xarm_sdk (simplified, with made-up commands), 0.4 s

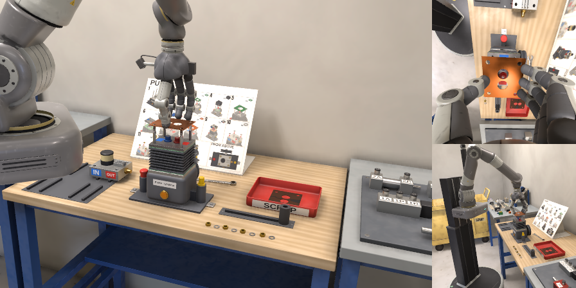R 448 213 1031, 1 1 -100, 69 72 2, 61, tips 0 -42 175, 30 42 178, 0 42 178, -30 42 178. Base. Camera 46 -879 1354, 42 85 -33, 90 -43 4
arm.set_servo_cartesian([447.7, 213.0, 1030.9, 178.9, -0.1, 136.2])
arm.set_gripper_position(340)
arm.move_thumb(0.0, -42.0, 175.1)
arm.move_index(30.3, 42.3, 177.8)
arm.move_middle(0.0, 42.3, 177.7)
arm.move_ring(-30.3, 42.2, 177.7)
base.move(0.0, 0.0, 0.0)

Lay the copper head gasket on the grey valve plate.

arm.set_servo_cartesian([447.5, 213.7, 1017.3, 179.0, -0.1, 136.6])
arm.set_gripper_position(258)
arm.move_thumb(0.0, -30.2, 172.4)
arm.move_index(30.3, 36.3, 176.8)
arm.move_middle(0.0, 36.3, 176.8)
arm.move_ring(-30.3, 36.2, 176.7)
base.move(-0.1, 0.0, 0.0)
